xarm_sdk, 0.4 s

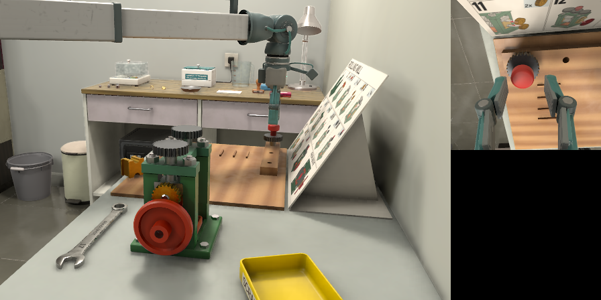R 912 550 108, 0 0 -100, -4 -100 0, 46. Base. Camera 931 -569 336, -13 95 -28, 99 14 3
arm.set_servo_cartesian([911.9, 550.2, 107.5, 179.9, 0.0, -2.3])
arm.set_gripper_position(406)
base.move(0.0, 0.0, 0.0)

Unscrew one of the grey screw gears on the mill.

arm.set_servo_cartesian([886.9, 464.7, 143.8, 180.0, 0.0, -31.9])
arm.set_gripper_position(432)
